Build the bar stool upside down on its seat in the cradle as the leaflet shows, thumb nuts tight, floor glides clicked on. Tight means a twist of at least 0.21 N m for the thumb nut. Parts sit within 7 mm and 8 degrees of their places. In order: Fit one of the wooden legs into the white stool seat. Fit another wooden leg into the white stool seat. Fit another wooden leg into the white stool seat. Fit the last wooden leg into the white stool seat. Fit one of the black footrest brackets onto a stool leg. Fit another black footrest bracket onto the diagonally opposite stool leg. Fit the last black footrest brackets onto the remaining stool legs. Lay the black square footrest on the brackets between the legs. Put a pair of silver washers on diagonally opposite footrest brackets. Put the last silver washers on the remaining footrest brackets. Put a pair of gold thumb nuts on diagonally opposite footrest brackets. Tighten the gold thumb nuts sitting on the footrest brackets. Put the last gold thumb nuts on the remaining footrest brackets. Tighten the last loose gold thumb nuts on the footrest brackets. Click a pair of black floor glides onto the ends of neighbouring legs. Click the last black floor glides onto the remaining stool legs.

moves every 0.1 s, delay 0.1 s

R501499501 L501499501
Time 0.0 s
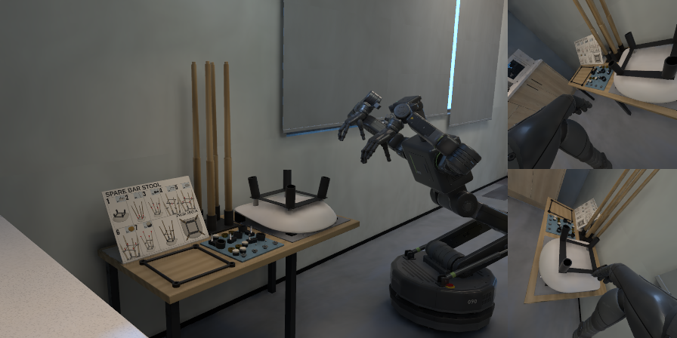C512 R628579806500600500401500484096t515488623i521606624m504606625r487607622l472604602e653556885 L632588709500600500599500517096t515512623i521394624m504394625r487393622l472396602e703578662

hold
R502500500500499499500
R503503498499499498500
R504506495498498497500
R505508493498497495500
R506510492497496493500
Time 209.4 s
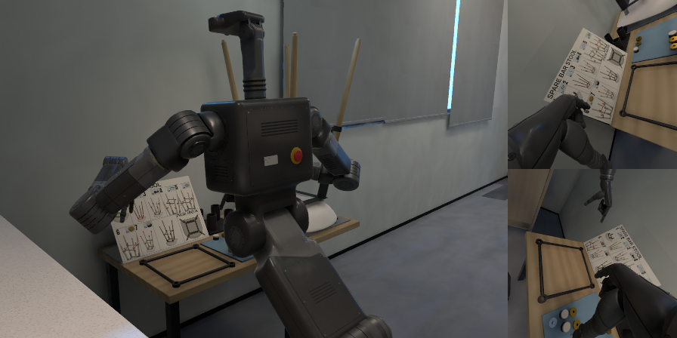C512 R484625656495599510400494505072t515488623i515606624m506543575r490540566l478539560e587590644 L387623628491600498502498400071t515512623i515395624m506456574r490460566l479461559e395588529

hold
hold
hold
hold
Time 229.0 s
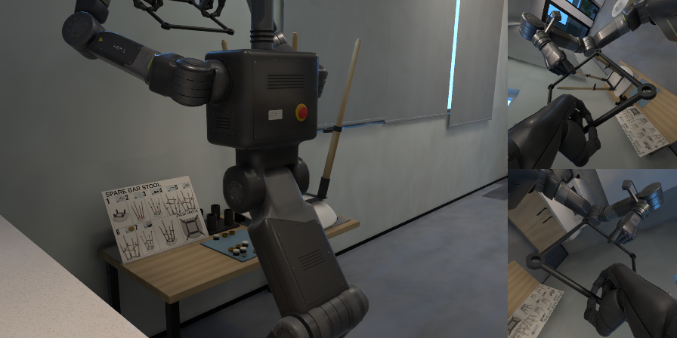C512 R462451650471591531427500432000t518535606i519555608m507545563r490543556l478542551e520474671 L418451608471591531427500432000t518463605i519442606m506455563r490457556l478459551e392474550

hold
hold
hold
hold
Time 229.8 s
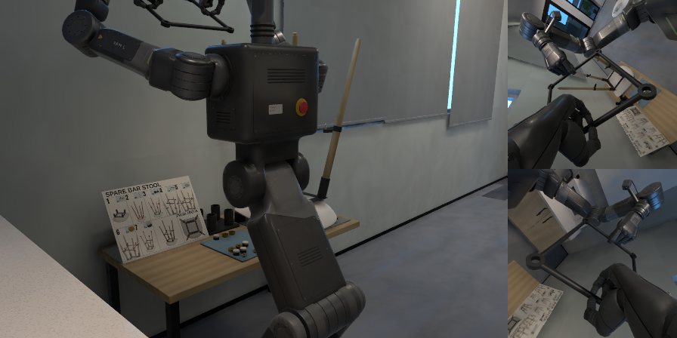C512 R462450650471591531427500432000t518535606i519555608m507545563r490543556l478542551e520473671 L418450608471591531427500432000t518463605i519442606m506455563r490457556l478459551e393473551

B477473500
B471466500
B466460499
B461454499
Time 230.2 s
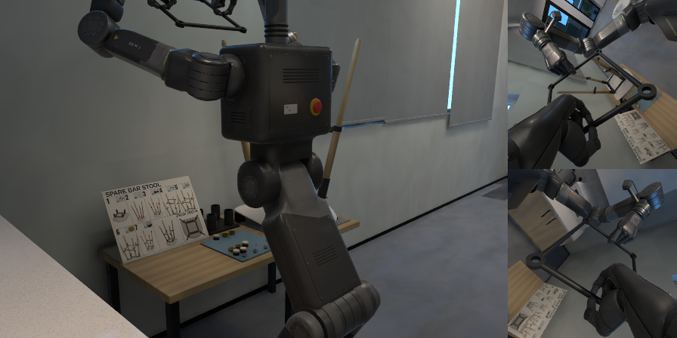C512 R476450650471591531427500432000t518535606i519555608m507545563r490543556l478542551e534473672 L432450608471591531427500432000t518463605i519442606m506455563r490457556l478459551e407473552

B458451500
B456449500
B456449500
B456448500
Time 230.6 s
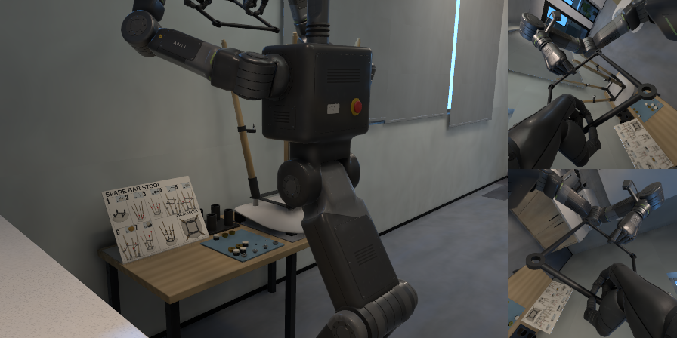C512 R503450652471591531427500432000t518535606i519555608m507545563r490543556l478542551e561473673 L459450610471591531427500432000t518463605i519442606m506455563r490457556l478459551e433473553

B459450500
B461454499
B465459499
B470465500
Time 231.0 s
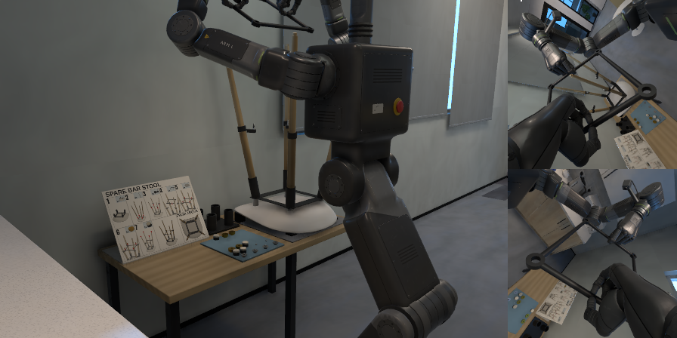C512 R532450653471590531427500432000t518535606i519555608m507545563r490543556l478542551e589473674 L488450611471591531427500432000t518463605i519442606m506455563r490457556l478459551e461473555

B476472500
B483480500
B490489500
B497495500
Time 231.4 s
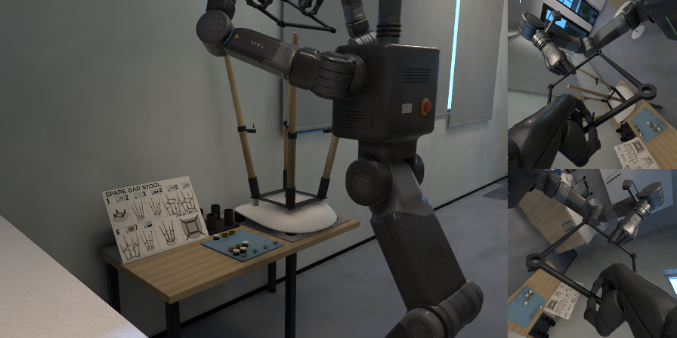C512 R549450654471590531427500432000t518535606i519555608m507545563r490543556l478542551e605473675 L504450612471591531427500432000t518463605i519442606m506455563r490457556l478459551e477473556

B501494500
B503487500
B503479500
B504471500
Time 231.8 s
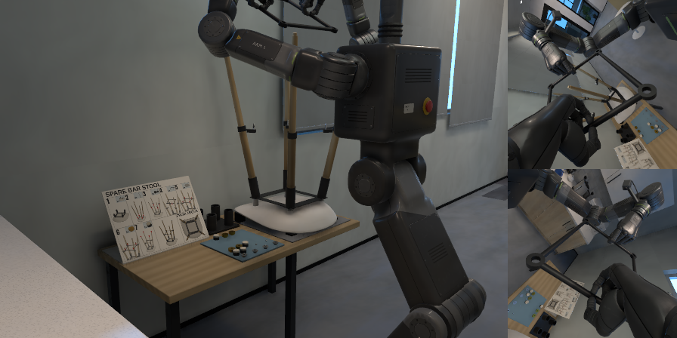C512 R549450655472591531427501432000t518535606i519555608m507545563r490543556l478542551e608473677 L504451613472591531427500432000t518463605i519442606m506455563r490457556l478459551e480473558

Rt502520488i506478479 B505463500
B506457500
B506452500
B507447500
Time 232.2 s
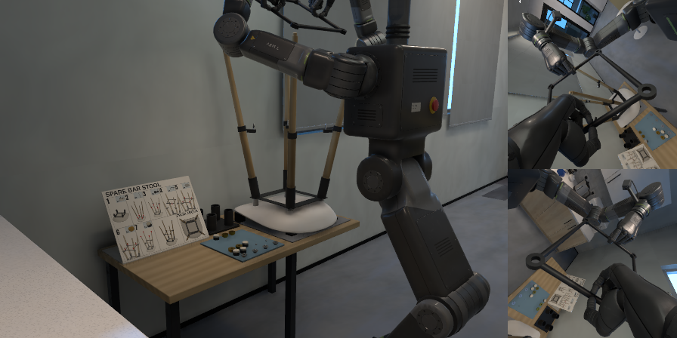C512 R561450667471591531427500432000t518535606i519555608m507545563r490543556l478542551e618473689 L516450626471591531427500432000t518463605i519442606m506455563r490457556l478459551e490473570

B508443500
B509440499
B509437499
B509436499
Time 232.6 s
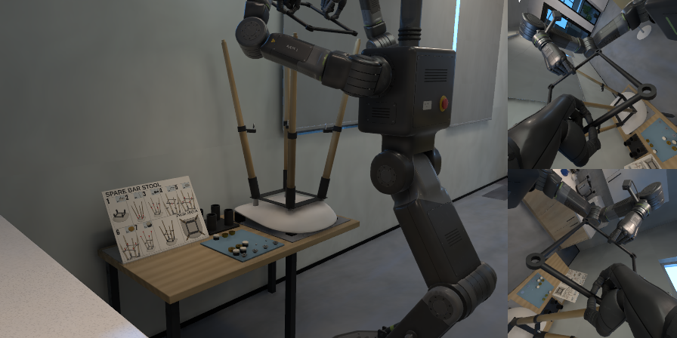C512 R574450686471591531427501432000t518535606i519555608m507545563r490543556l478542551e633473707 L530450644472591531427500432000t518463605i519442606m506455563r490457556l478459551e505473588

B509437500
B509437500
B508439500
B508442500
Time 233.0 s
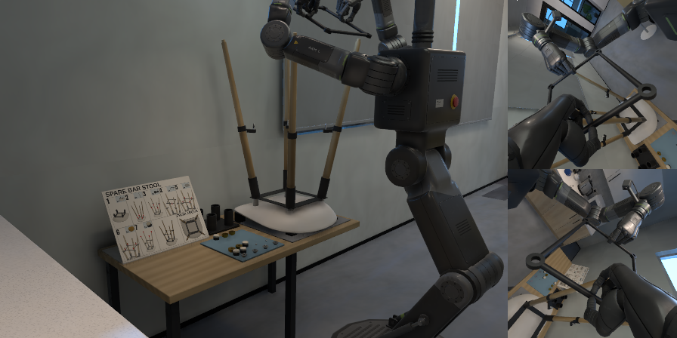C512 R593450708471591531427500432000t518535606i519555608m507545563r490543556l478542551e650473728 L548450666471591531427500432000t518463605i519442606m506455563r490457556l478459551e522473610

B508447500
B507451500
B506456500
B505463500
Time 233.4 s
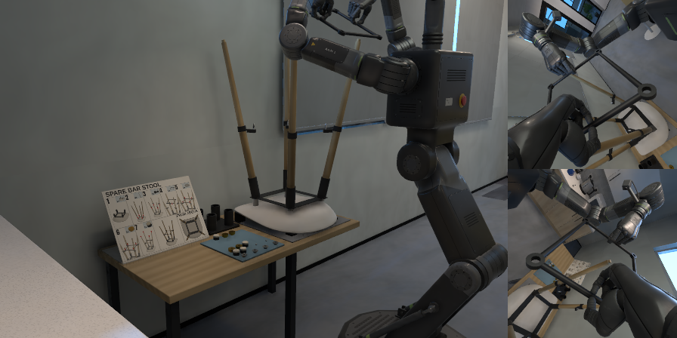C512 R608450726471591531427500432000t518535606i519555608m507545563r490543556l478542551e665473747 L563450684471591531427500432000t518463605i519442606m506455563r490457556l478459551e537473628

Lt501485493i505519483 B504470499
B503477499
B502485500
B501494500
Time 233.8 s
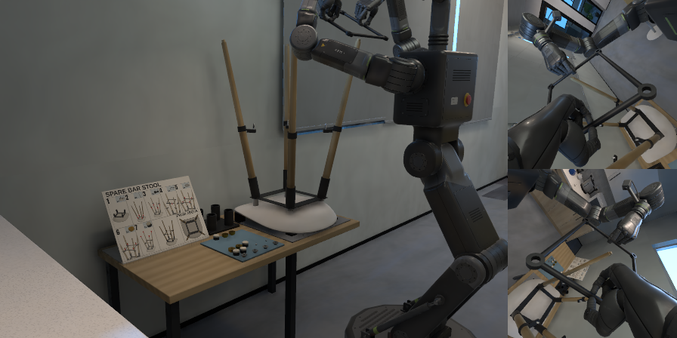C512 R617450737471591531427500432000t518535606i519555608m507545563r490543556l478542551e674473757 L572450695471591531427500432000t518463605i519442606m506455563r490457556l478459551e546473638

B505498500
B514499500
B525499500
B535498500
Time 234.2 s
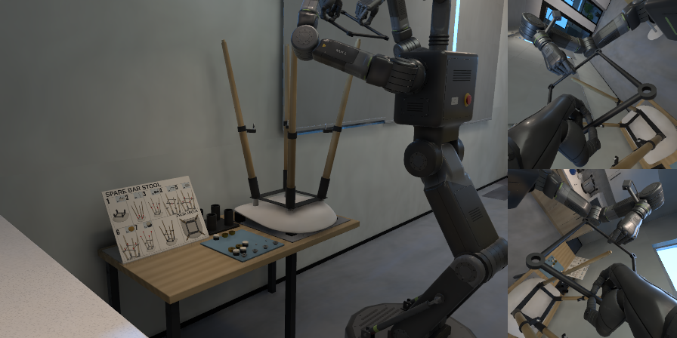C512 R617449738471590532427500432000t518535606i519555608m507545563r490543556l478542551e673473760 L572450696471591531427500432000t518463605i519442606m506455563r490457556l478459551e545473641

B544497500
B551496500
B554496500
B555496500
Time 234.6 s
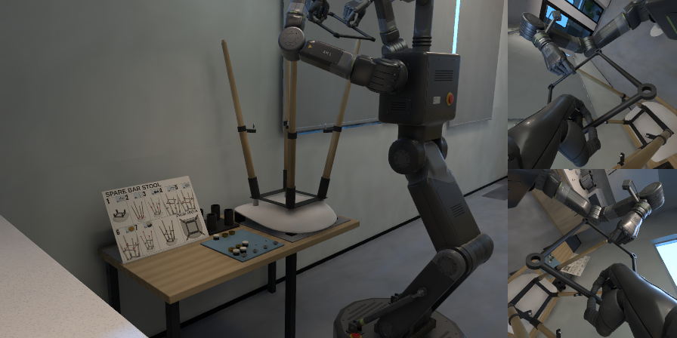C512 R605450753471591531427500432000t518535606i519555608m507545563r490543556l478542551e662473774 L560450712471591531427500432000t518463605i519442606m506455563r490457556l478459551e534473655

B552496500
B547497499
B541497499
B532498500
